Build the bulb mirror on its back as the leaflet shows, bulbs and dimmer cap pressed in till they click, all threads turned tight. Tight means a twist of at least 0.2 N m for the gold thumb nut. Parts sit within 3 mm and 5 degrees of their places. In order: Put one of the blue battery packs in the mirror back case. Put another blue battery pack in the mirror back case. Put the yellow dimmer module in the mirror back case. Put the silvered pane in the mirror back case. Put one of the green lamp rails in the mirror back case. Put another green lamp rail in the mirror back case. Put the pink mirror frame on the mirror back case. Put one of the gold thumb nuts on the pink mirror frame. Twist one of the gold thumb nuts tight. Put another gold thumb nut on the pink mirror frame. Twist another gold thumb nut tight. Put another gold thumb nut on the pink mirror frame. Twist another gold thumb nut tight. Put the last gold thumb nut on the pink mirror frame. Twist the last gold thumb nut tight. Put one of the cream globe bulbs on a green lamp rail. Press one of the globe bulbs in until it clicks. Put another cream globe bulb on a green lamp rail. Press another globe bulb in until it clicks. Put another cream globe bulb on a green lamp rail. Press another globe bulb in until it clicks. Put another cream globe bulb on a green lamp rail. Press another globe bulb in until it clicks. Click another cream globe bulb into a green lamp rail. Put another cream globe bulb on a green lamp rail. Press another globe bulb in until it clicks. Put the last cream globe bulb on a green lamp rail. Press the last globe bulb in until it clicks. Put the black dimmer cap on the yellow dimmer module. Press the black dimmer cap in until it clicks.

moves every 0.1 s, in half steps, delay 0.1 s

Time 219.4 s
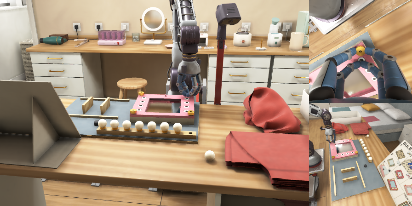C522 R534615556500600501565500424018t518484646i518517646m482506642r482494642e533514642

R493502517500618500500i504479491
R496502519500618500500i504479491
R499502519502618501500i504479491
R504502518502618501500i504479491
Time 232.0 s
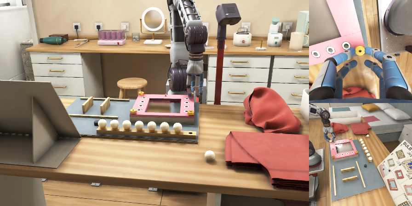C522 R542615556500600500551500586021t518481647i518518648m482517647r482484647e529514641

R485500487500618500500t500515493i500479490m500482492r500519491
R483498490500618500500i500480491m500487494r500514494
R482500494500616500500t501515494i500479491m500492497
R481500499500616500500t501514495
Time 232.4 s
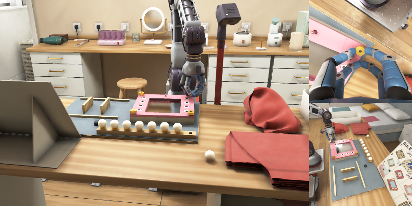C522 R539615554501600501599499517018t518483646i518517647m482506642r482495642e531513640

R480498503502616501500
R481498506502616501500
R483498510500616503500
R487498515500618503500
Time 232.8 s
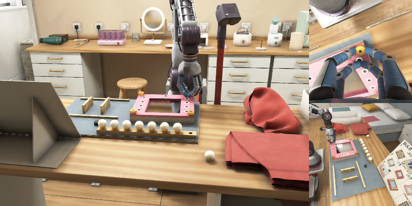C522 R535615555500600501577500436018t519483646i518517647m482507642r482495642e533514642

R490500517500618500500
R493500517500616500500
R496498519500616500500t499513495i500480492m500493497r500507497
R502498518500616500500
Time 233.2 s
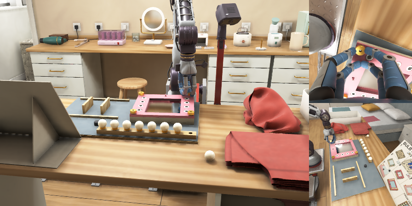C522 R533615558500600500511500401018t519483646i518517647m482507642r482495642e533515645

R506500519500618500500
R510500517503618500500
R512500514503616500500i501482493m500494498r500506498
R513500512500614500500t500513495i501482493m500495498
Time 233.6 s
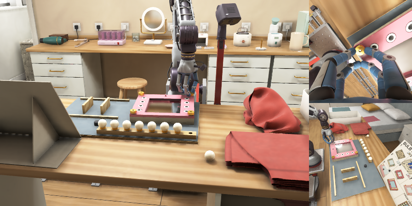C522 R535615562500600501424501435018t518483647i518516647m482507642r482495642e532516649

R516500509500612500500i501483493r500505498
R518500506500612500500t500513495
R519500501502612501500t500512495i501485494m500496498r500504498
R518500496502614501500i501485494
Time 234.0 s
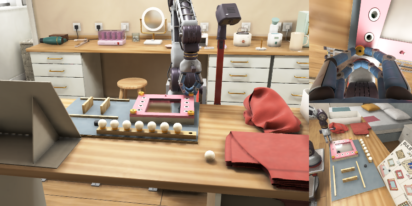C522 R538615563500600500401500513018t518482647i518516647m482507643r482495643e529516650

R517500493500616500500m500497499
R514500491500612500500i501485494m500496498
R511500488501602498500t500513495i501484494m500495498r500505498
R506500492501568498500
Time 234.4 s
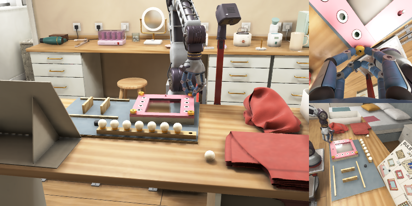C522 R541615562500600500436499576018t518482647i518516647m482507643r482494643e528516648

R502500497500528500500i501483493r500505497
hold
hold
R500498503500494500500t500511496i501486495m500496498r500504498
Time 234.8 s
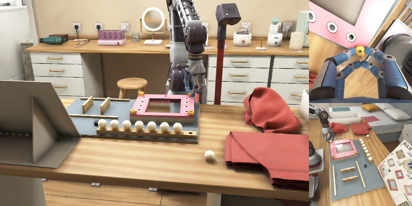C522 R542615560500600501462500592018t518483647i518516647m482507643r482495642e528515646

R499498504500482500500t500505498i500494498m500498499r500502499
R496500509500444500500t500499500i500501500m500501500r500500501
R491500513500406500500r500499500
R486500512500390500500i500501500m500501500
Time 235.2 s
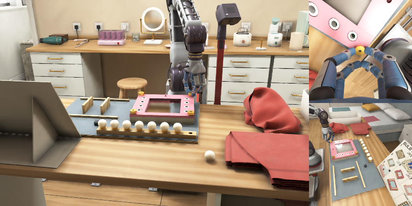C522 R542615561500600501444499583020t518482647i518517647m482507643r482494643e528516647

R484500508500388500500t500500499i500501500m500501500r500499500
R482500504500388500500t500499500i500502500m500502500r500498500
R482500502498388499500t500496499i500504499m500504500r500496500
R481500499498388499500t500496500
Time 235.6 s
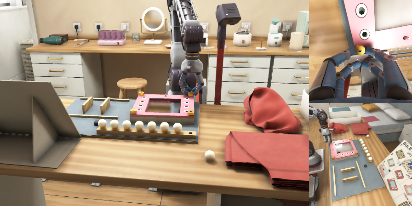C522 R538615563500600501401500516023t518480647i518519647m482509643r482493643e530516650

R482500494500388500500t500498500i500502500m500506501r500494501
R484500491500386500500t500501500m500507502r500491502
R487500488500384500500m500508503r500491503
R489500485499382502500r500492503
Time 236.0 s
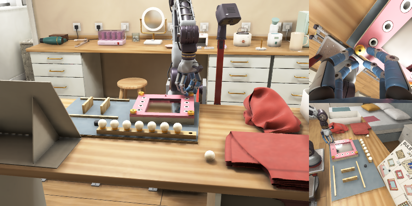C522 R534615562500600501429501429029t518477646i518522647m482516644r482485644e533516649

R491500481497382500500m500504502
R497500480498382499500r500497501
R501500481500382500500
R504500481500382500500m500501500
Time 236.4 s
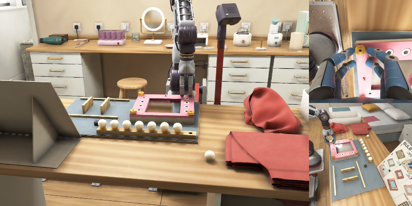C522 R533615559500600500498500400028t518478646i518522647m482521646r482479646e533515646

R508500481500384500500m500501500
R513500485500384500500
R515500489500382500500
R517500493498382499500
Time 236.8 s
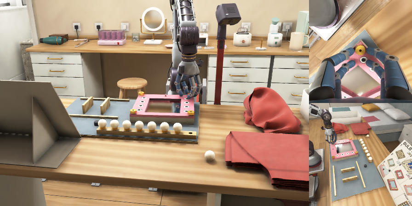C522 R535615555500600501582501443028t518478646i518522647m482522647r482478646e532513640

R518500496498382499500
R520500500500384500500
R519500504500384500500
R517500507500382500500
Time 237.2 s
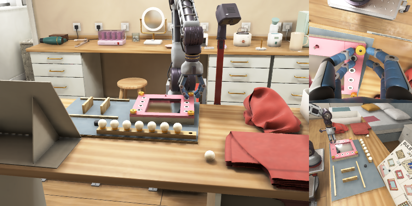C522 R539615554500600501596500526028t518478646i518522647m482522647r482478646e531513640

R515500513498382499500
R512500514498388499500
R508500516500396500500
R505500511500428500500
